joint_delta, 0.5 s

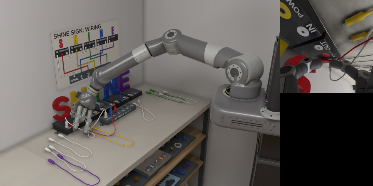R joints 33 80 56 71 130 -32 76, 859 53 52, 47 34 -81, -68 73 -8, 19, tips 0 -22 158, 30 125 157, 0 20 160, -30 125 157. Torso joints 875. Base. Camera 57 1248 804, 31 -86 -40, -94 -34 -1

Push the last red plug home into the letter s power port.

R422496496377597294544499t500500500i500500500m500500500r500501499 B500500500
